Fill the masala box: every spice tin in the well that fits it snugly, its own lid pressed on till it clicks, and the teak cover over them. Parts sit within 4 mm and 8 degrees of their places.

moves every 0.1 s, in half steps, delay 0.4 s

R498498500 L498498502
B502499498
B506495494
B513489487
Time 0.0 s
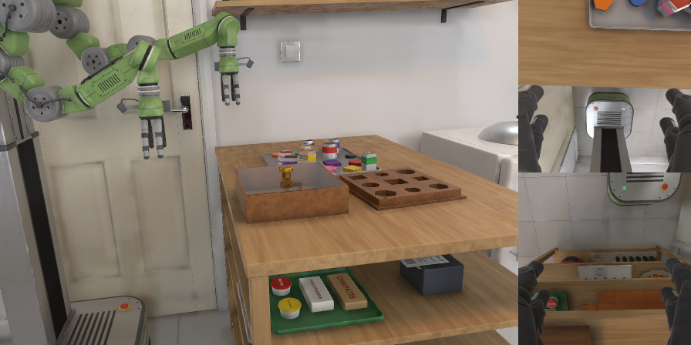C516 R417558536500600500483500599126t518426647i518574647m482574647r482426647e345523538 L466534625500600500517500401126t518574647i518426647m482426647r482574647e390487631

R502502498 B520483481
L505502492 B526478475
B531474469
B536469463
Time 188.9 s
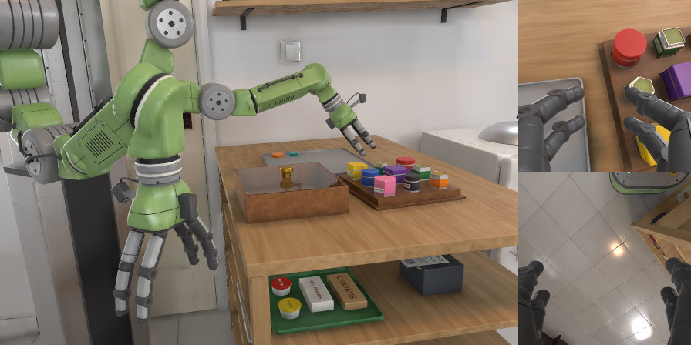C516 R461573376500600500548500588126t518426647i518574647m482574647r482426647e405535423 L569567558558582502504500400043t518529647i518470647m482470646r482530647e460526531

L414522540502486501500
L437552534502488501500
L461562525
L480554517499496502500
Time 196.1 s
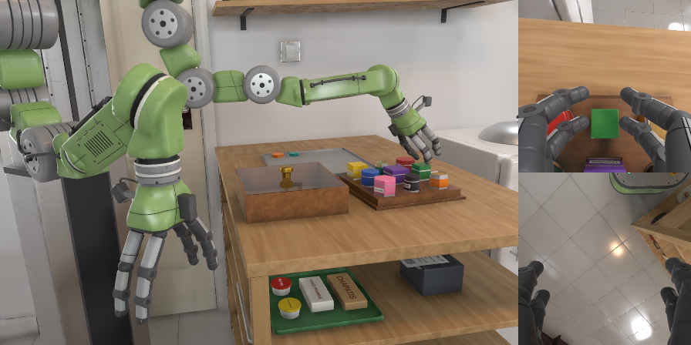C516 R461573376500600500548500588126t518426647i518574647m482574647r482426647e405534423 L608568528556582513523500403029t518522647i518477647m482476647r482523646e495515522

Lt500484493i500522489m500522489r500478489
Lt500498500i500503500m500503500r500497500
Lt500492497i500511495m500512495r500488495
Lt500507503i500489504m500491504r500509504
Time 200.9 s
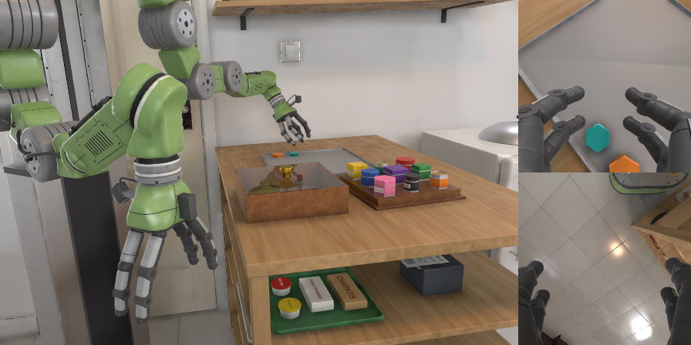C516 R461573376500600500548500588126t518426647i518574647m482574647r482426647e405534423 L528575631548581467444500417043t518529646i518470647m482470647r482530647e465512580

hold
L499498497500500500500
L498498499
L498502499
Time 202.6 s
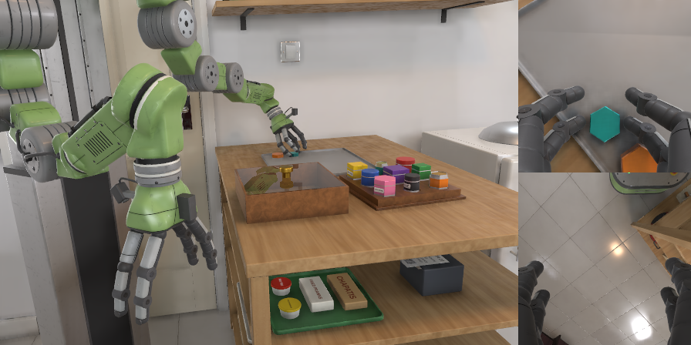C516 R461573376500600500548500588126t518426647i518574647m482574647r482426647e405534423 L525585634547582467443500418042t518529646i518471647m482471646r482530646e466513587

Lm500504500r500495500
Lt500501500m500501500r500498500
L497500496t500496499i500508498m500506499r500493499
L499480493t500490497i500515495m500514496r500486496
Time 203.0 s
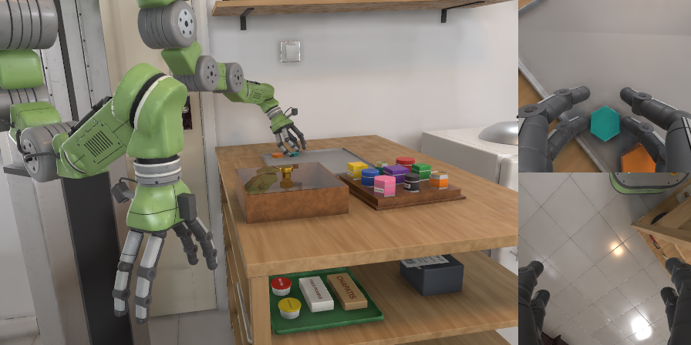C516 R461573376500600500548500588126t518426647i518574647m482574647r482426647e405534423 L525585634547582467443500418029t518522646i518478647m482475646r482527646e466513587

L506458483t500485495i500521492m500521493r500479493
L525454454501502498500t500504501i500494501m500501500r500497500
L542464423501506498500i500487504
L552476407500506500500m500501500
L555482405498506499500m500503500r500496500
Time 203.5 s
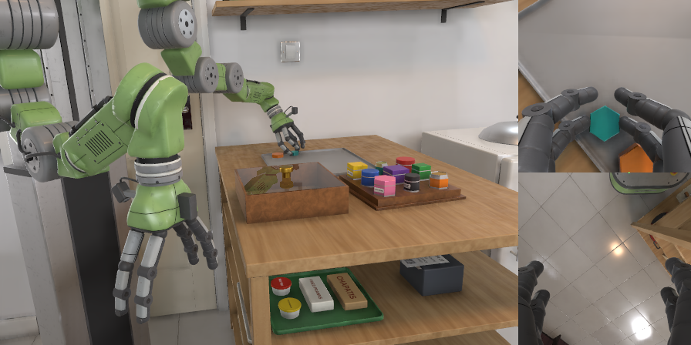C516 R461573376500600500548501588126t518426647i518574647m482574647r482426647e405534423 L526583634547582467443500418011t518515644i518488644m482477646r482524646e465513586

L557486405498506499500r500495500
L557486405498506499500t500502501i500497501m500502500r500497500
L555486405498506499500t500502500i500498500r500497499
L555484405498508499500t500502500i500498500m500503499
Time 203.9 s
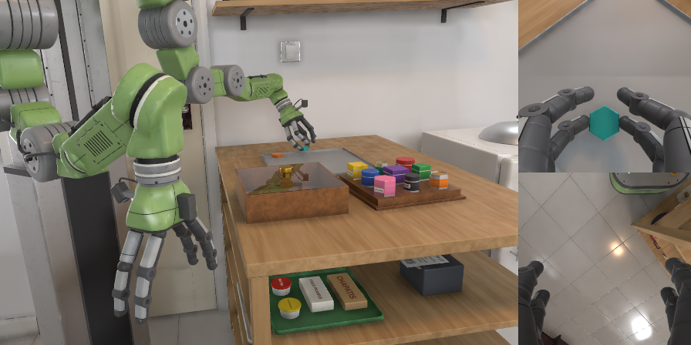C516 R461573376500600500548500588126t518426647i518574647m482574647r482426647e405534423 L535576618546582467441501420025t518521646i518480646m482476647r482524647e467515574

L555484405498508499500
L555484405498506499500
L555486405498506499500m500504499r500497499
L555484406498506499500
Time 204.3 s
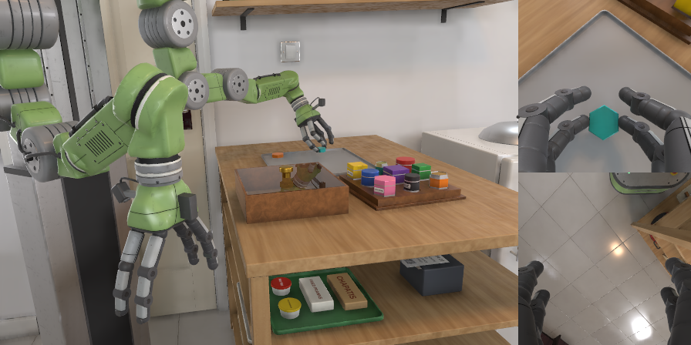C516 R461573376500600500548501588126t518426647i518574647m482574647r482426647e405534423 L548573597545582464437500422029t518523647i518477647m482475647r482524647e469517562

L555486406500506500500r500497498
L555484406501506498500
L555484405499506497500
L555484406498506499500r500496499
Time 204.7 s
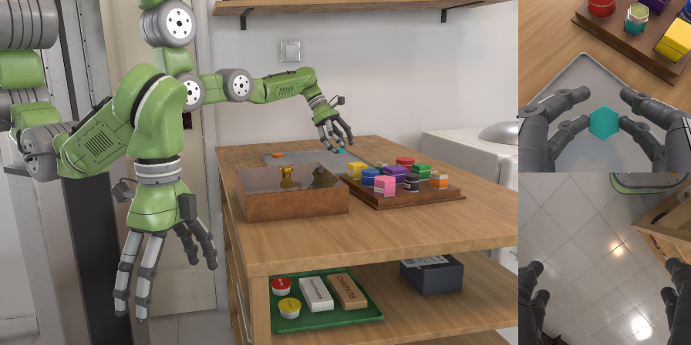C516 R461573376500600500548501588126t518426647i518574647m482574647r482426647e405534423 L560570577543582462434500425031t518524646i518477647m482476647r482524647e473517553

L553486410500506500500m500504498
L547492416500506500500m500505498
L535502437
L522508460499502497500r500496500
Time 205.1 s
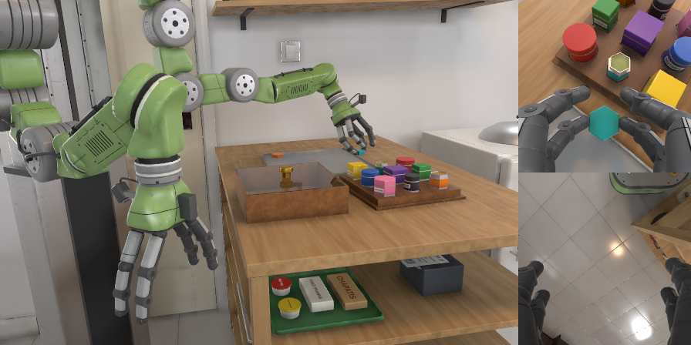C516 R461573376500600500548501588126t518426647i518574647m482574647r482426647e405534423 L573568557541582460430500428031t518524646i518477647m482476647r482524646e478516546

L507506481
hold
Lr500495499
hold
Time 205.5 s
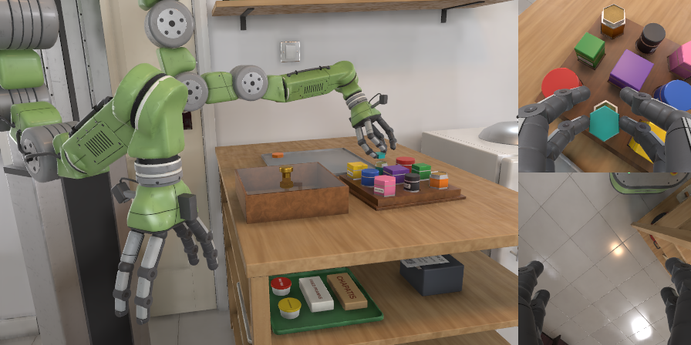C516 R461573376500600500548500588126t518426647i518574647m482574647r482426647e405534423 L582567541539582459428500431031t518524646i518477647m482476646r482524646e484515540

L498498499m500504500
L498504499
L501516498r500494499
L500522500m500505499
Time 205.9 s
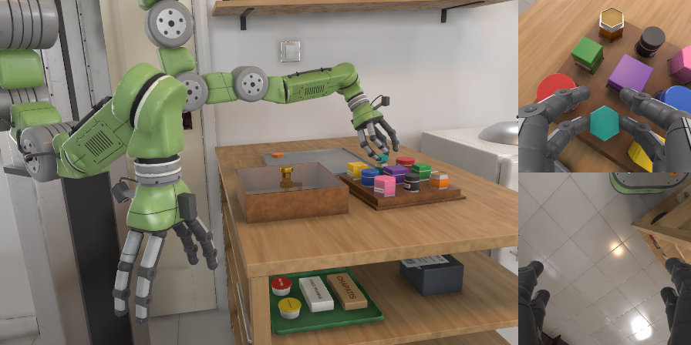C516 R461573376500600500548500588126t518426647i518574647m482574647r482426647e405534423 L583568540540582458428500431031t518524646i518477647m482476646r482524647e485515540

L498520499i500499500m500504499r500495499
L496512498t500506500i500494500m500498499r500502499
L496504498t500509500i500491500m500494499r500506499
Lm500492499r500507499
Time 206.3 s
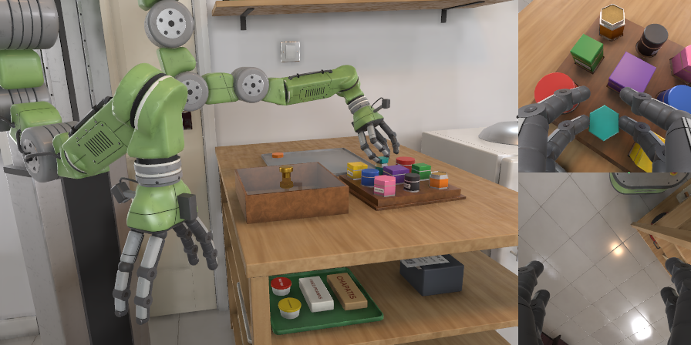C516 R461573376500600500548500588126t518426647i518574647m482574647r482426647e405534423 L583571539540582458428500431031t518524646i518477647m482476647r482524647e485516540

Lm500493500r500507500
hold
hold
L497490501
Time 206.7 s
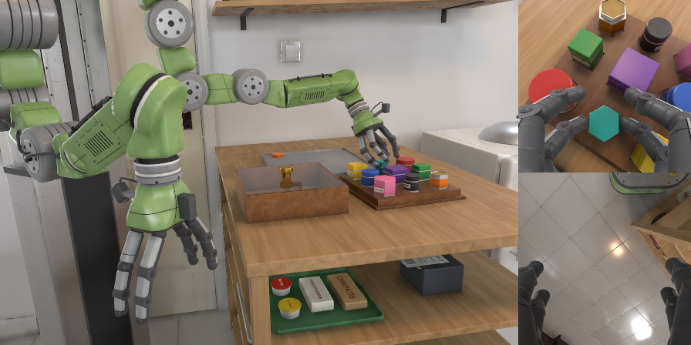C516 R461573376500600500548500588126t518426647i518574647m482574647r482426647e405534423 L583573539540582458428500431044t518530647i518470647m482473646r482527646e485517540

L498478499i500501500
L498472499t500494500i500506500m500506500r500494500
L496474498t500488500i500512500m500511500r500489500
L496482498t500488500i500512500m500511500r500489500e502500501
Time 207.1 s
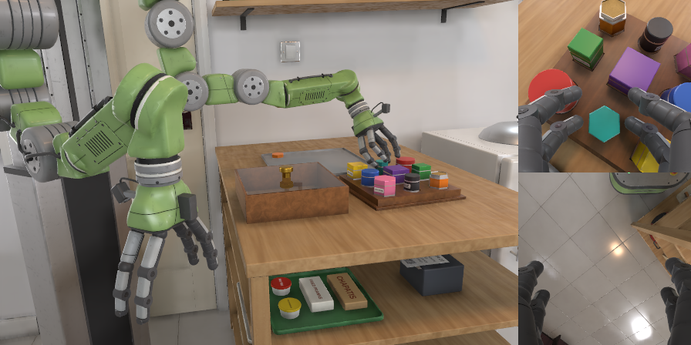C516 R461573376500600500548500588126t518426647i518574647m482574647r482426647e405534423 L583573539540582458428500431049t518532646i518468647m482468646r482532646e485517540

L498490499t500488500i500512500m500511500r500489500e502504501
Lt500495500i500505500m500510500r500490500e504502502
Lt500495500i500505500m500504500r500496500
Li500504500m500504500r500496500
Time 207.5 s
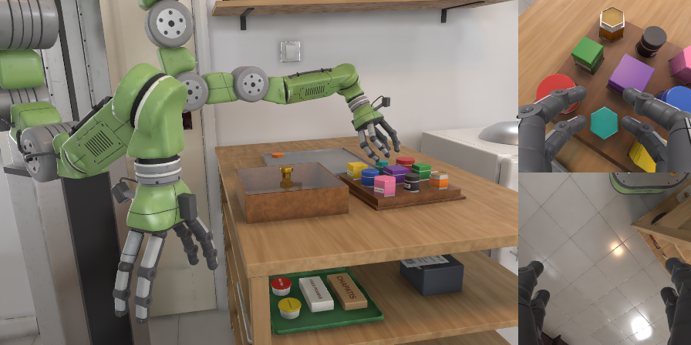C516 R461573376500600500548500588126t518426647i518574647m482574647r482426647e405534423 L583568539540582459428500431033t518524647i518475647m482474646r482525646e485515540

Lt500496499i500507498m500504499r500496499
Lt500489495i500516493m500515494r500485494
Lt500498499i500503499m500502499r500498499
Lt500503502i500496502m500497502r500503502
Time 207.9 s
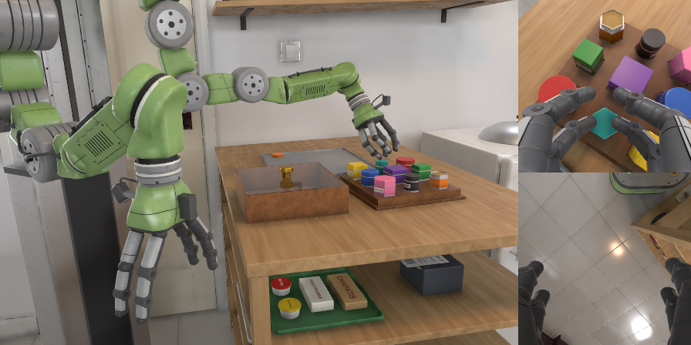C516 R461573376500600500548500588126t518426647i518574647m482574647r482426647e405534423 L583568539540582458428500431016t518516647i518483647m482484646r482516646e485516540

hold
L497500501
Lt500501500
L496504500
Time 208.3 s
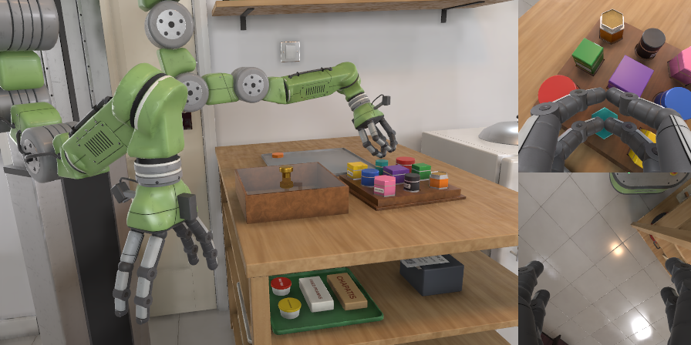C516 R461573376500600500548500588126t518426647i518574647m482574647r482426647e405534423 L583568539540582458428500431001t518509644i518493644m482491644r482508644e485516540

L494512499
L494520499
L496524500
L496534500
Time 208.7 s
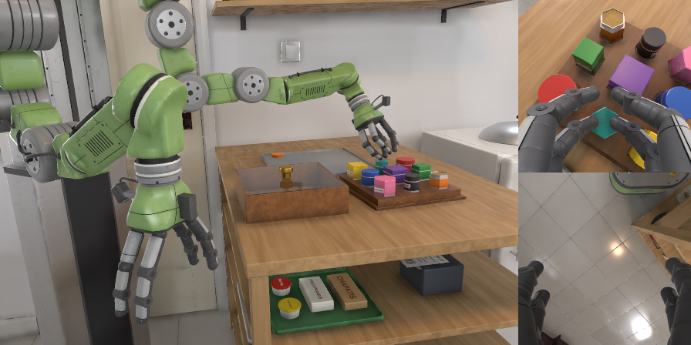C516 R461573376500600500548500588126t518426647i518574647m482574647r482426647e405534423 L583568540540582458428500431011t518514647i518487646m482486647r482514647e485516540

L496540500
L496544500
L496544500
hold
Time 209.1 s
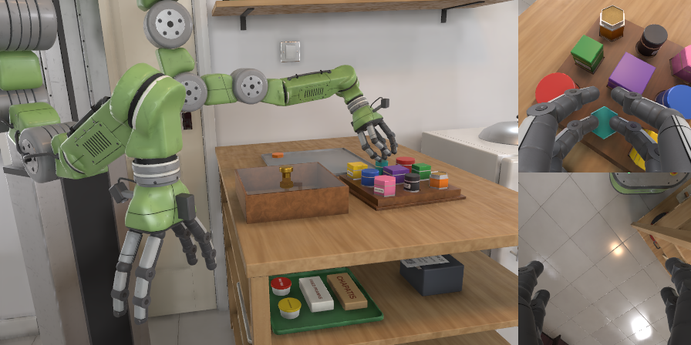C516 R461573376500600500548500588126t518426647i518574647m482574647r482426647e405534423 L583570540541581459428501431012t518514647i518487646m482486646r482514646e485517540

hold
L496522500r500500502
L496500500t500504500i500496500m500496501r500504502
L498488499t500509500i500490500m500489501r500512502
L497480501t500514500i500485500m500482501r500521501
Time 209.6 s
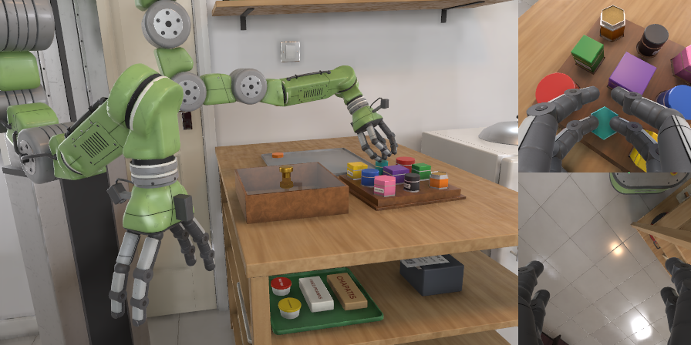C516 R460573375500600500548500588126t518426647i518574647m482574647r482426647e405534423 L583570539542581459428502431012t518514647i518487646m482486646r482514645e485517540

L486478511498492499500t500515500i500483500m500480500r500522500
L473486524500482500500t500511500i500488500m500489499r500512499
L464494538501472498500m500496499r500503499
L461498548500466500500
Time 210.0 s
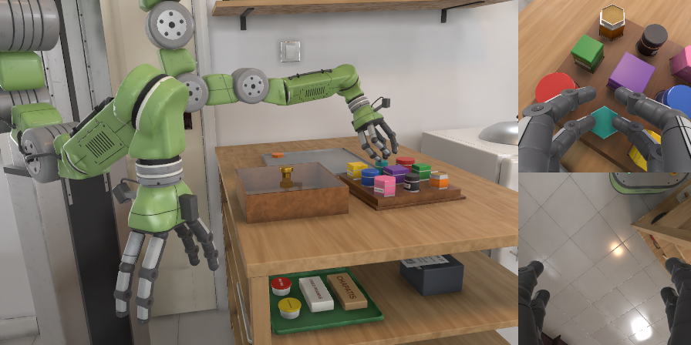C516 R462573376499600500548500588126t518426647i518574647m482574647r482426647e405534423 L583569540540582459428500431019t518518647i518483646m482482647r482517647e485517540

L458500553500462500500
L457498557500460500500
L455500556500460500500
L456498554500462500500
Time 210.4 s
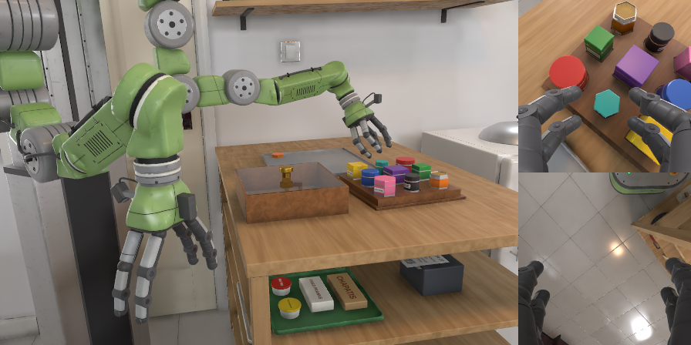C516 R461573376500600500548500588126t518426647i518574647m482574647r482426647e405534423 L578567546546582465439500421050t518533647i518467647m482466646r482535647e479517539

L456498554500462500500
L456498554500460500500
L455500556502460501500
L455500556502460501500
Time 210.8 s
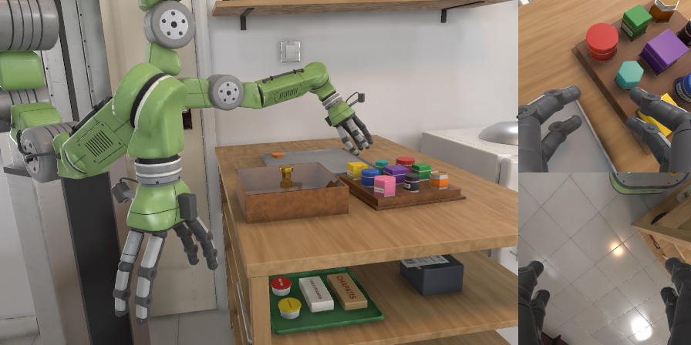C516 R461573376500600500548500588126t518426647i518574647m482574647r482426647e405534423 L569567558554582479465500406051t518534647i518466647m482466646r482534646e467520537

L455498556500460500500
L453500555500460500500
L455498556500462500500
L455500556502462501500
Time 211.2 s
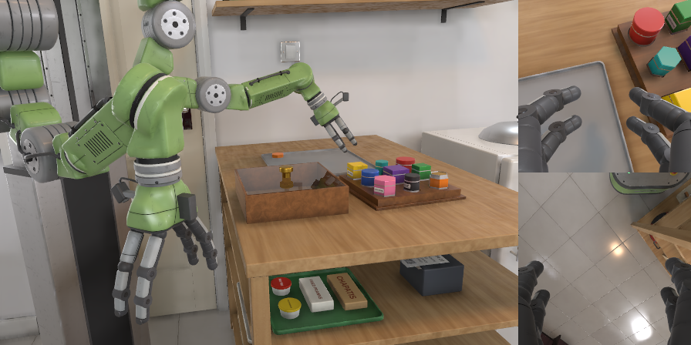C516 R461573376500600500548500588126t518426647i518574647m482574647r482426647e405534423 L560567571557582496493500400051t518534647i518466647m482466646r482534646e458521535

L455498556502460501500
L455500556500460500500
L453500555500460500500
L453498555502460501500
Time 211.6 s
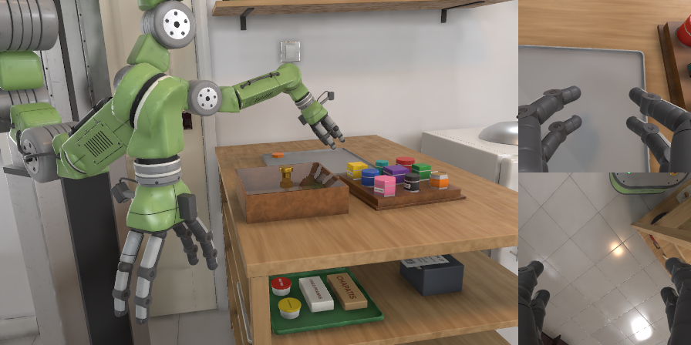C516 R461573376500600500548500588126t518426647i518574647m482574647r482426647e405534423 L550567583556582512522499402051t518534647i518466647m482466646r482534646e452523533

L453498555502460501500
L455498556502460501500
L455500556500460500500
L455500556500460500500
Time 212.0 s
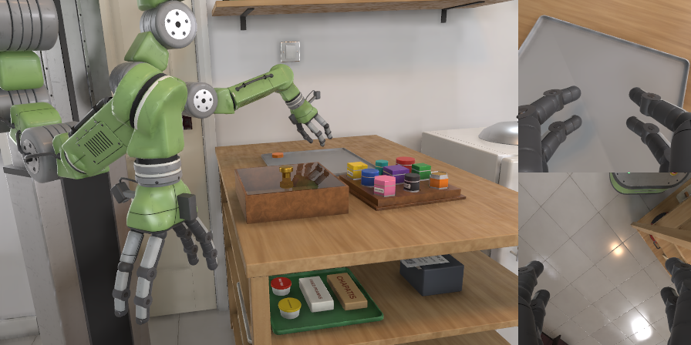C516 R461573376500600500548500588126t518426647i518574647m482574647r482426647e405534423 L542567594551582526546499411051t518534647i518466647m482466646r482534646e449524531

L453498555502460501500
L453500555502460501500
L451504554500460500500
L451508554500460500500
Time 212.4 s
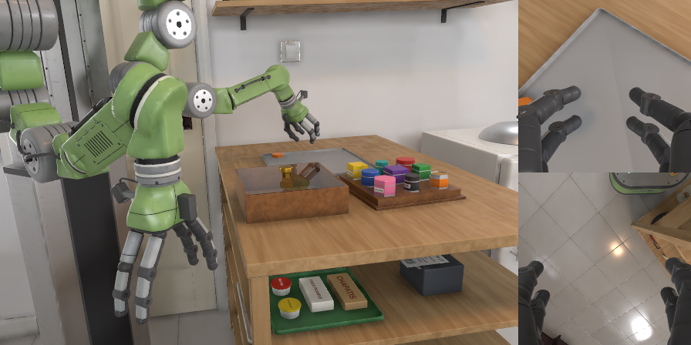C516 R461573376500600500548500588126t518426647i518574647m482574647r482426647e405534423 L531567608540582541573499431051t518534647i518466647m482466646r482534646e448524532

L453518555502460501500
L453526555502462501500
L454536553500462500500
L458542549500464500500
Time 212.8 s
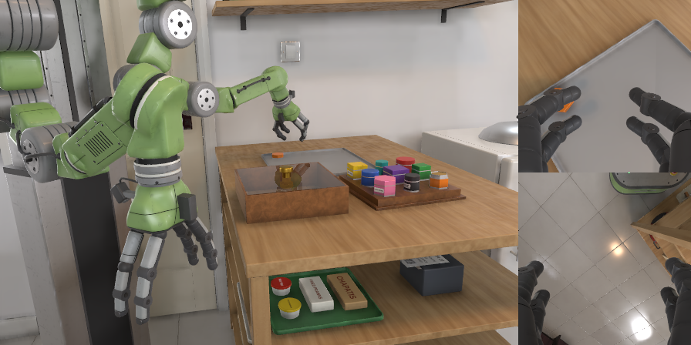C516 R461573376500600500548500588126t518426647i518574647m482574647r482426647e405534423 L521567620526582551590500456051t518534647i518466647m482466646r482534646e450524534

L466538537502472501500
L477530524502482501500
L488516512500490500500
Le502546501
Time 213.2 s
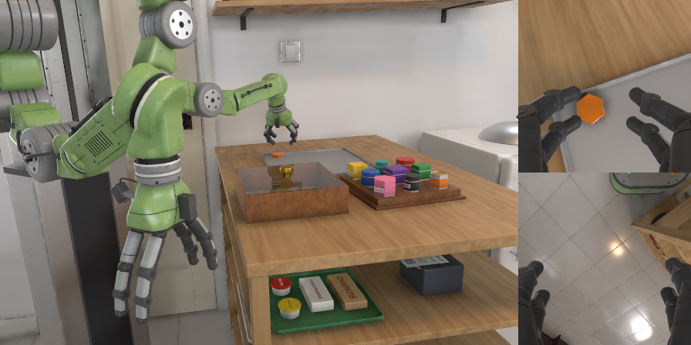C516 R461573376500600500548500588126t518426647i518574647m482574647r482426647e405534423 L512573631512582556598500479051t518534647i518466647m482466646r482534646e453525539

Le499546497
L496498498
L498500499e498492499
L498512499
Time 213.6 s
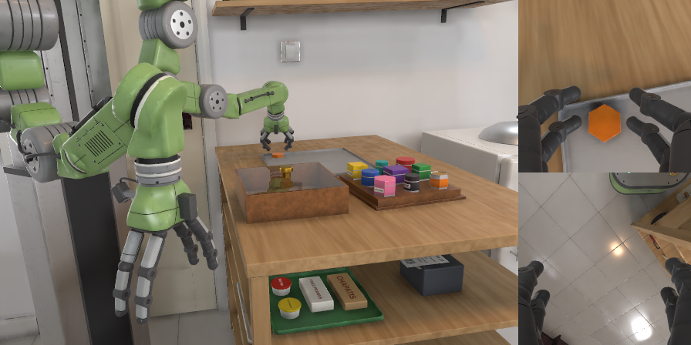C516 R461573376500600500548500588126t518426647i518574647m482574647r482426647e405534423 L507580637503582557600500495051t518534647i518466647m482466646r482534646e455527543

L500526500
L500530500
L498522499
L496512498
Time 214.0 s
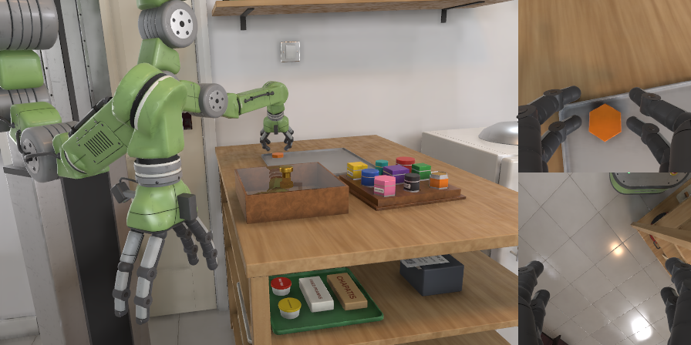C516 R461573376500600500548500588126t518426647i518574647m482574647r482426647e405534423 L507580637503582557600500495051t518534647i518466647m482466646r482534646e455526543

hold
hold
Lt500497500i500503500m500502500r500498500
Lt500495500i500505500m500505500r500495500
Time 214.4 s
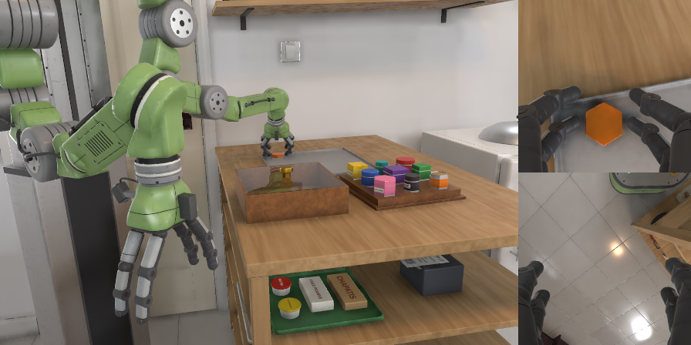C516 R461573376500600500548500588126t518426647i518574647m482574647r482426647e405534423 L508585637503582557600500495051t518534647i518466647m482466646r482533646e455527543

Lt500495500
Lt500495500i500505500
Lt500496500i500504500m500504500r500495500
Lm500504500
Li500502500m500504500r500496500
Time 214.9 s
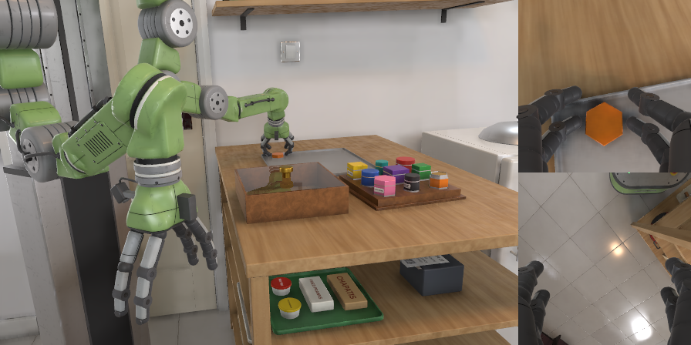C516 R461573376500600500548500588126t518426647i518574647m482574647r482426647e405534423 L507585637503582557600500495047t518531647i518468647m482467646r482533646e455527543

Lt500495499i500507499m500506499r500494499
L497500501t500490497i500515496m500514497r500486497
L497480501t500501500i500499500m500503500r500497500
L498452499r500497500
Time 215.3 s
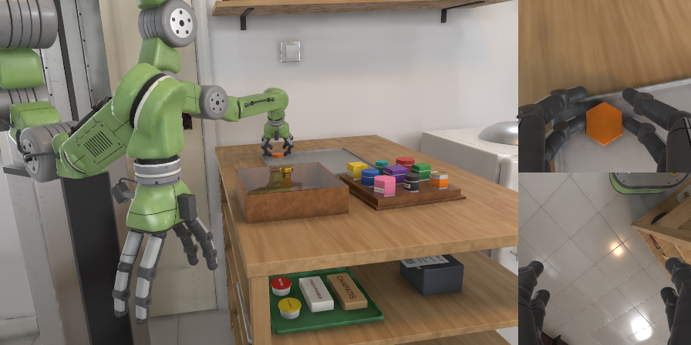C516 R461573376500600500548500588126t518426647i518574647m482574647r482426647e405534423 L507585637503582557600500495036t518526647i518474647m482471646r482529646e455527543

Re500498500 L505422489500502500500r500497500e499486493
L516410477500506500500m500504500r500496500
L537428451500514500500r500495500
L557456428500520500500
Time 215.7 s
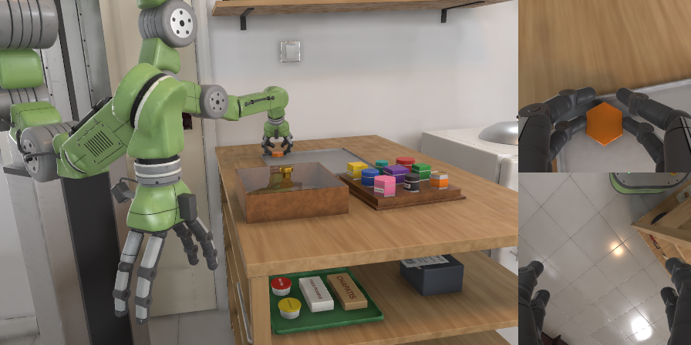C516 R461573376500600500548500588126t518426647i518574647m482574647r482426647e405534423 L507582637503582557600500495025t518521646i518480645m482472647r482528647e455527543

L566480414500524500500m500505499r500494499
L569492413500526500500t500502500i500498500m500504499r500496499
L569500413500526500500
L569500413498526499500
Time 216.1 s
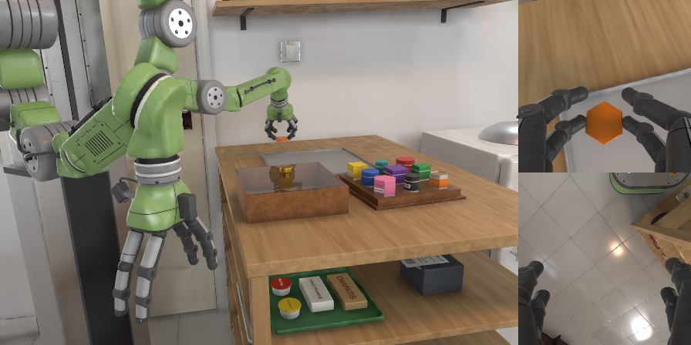C516 R461573376500600500548500588126t518426647i518574647m482574647r482426647e405534423 L513567630507582557599500487035t518525646i518475646m482472647r482528647e455523541

L569498413498526499500
L569498413498526499500
L569498413498526499500
L569500413500526500500r500496498
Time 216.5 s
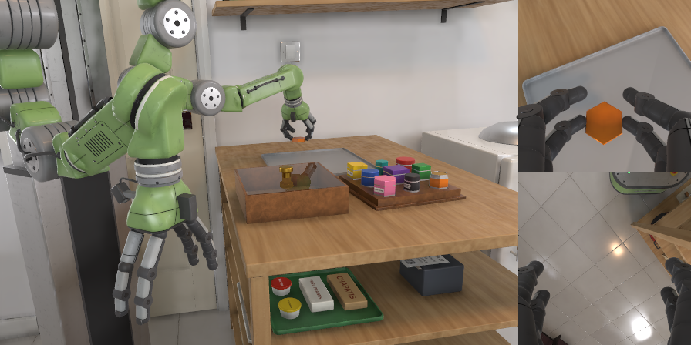C516 R461573376500600500548501588126t518426647i518574647m482574647r482426647e405534423 L529566611517581555595501469038t518527646i518473646m482472647r482528647e454523534

L569500413500526500500m500505498
L569498413498526499500
L569498413499526497500
L569498413499526497500r500495499
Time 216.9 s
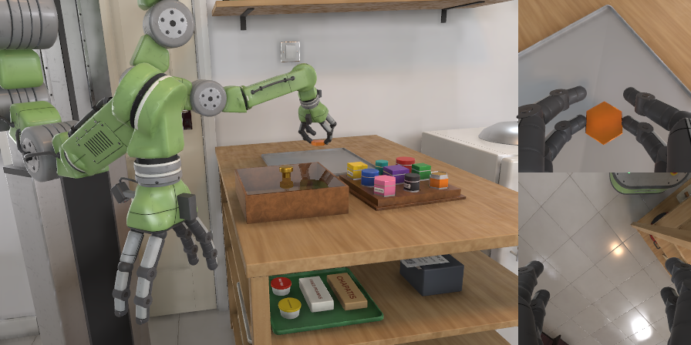C516 R461573376500600500548500588126t518426647i518574647m482574647r482426647e405534423 L542566595526582551589501454039t518527646i518473646m482472647r482528647e456523531

L568498415498526499500
L569498413498526499500
L569498413498526499500
L567498413498526499500
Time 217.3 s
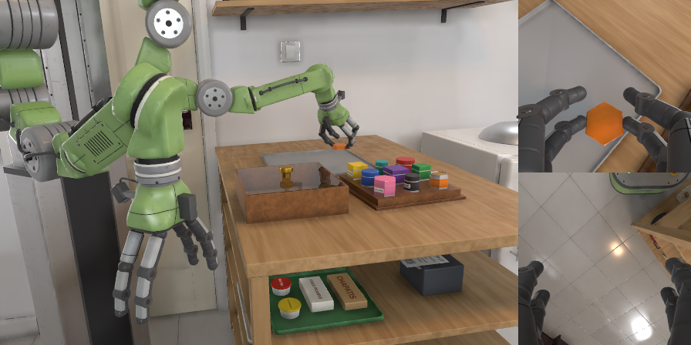C516 R461573376500600500548500588126t518426647i518574647m482574647r482426647e405534423 L558566576535582546579501438039t518527646i518473646m482473646r482528646e461523528

L567498413498526499500r500494499
L567498413500526500500
L569496413501526498500m500505500r500494500
L569496413499526497500
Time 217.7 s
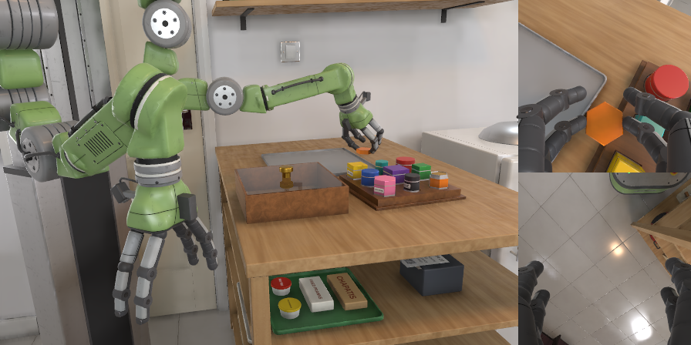C516 R461573376500600500548500588126t518426647i518574647m482574647r482426647e405534423 L573566557543582538566501425039t518527646i518473646m482472646r482528646e470522526

L567498413498526499500
L566498414498526499500
L564502418498526499500
L559506424498524499500
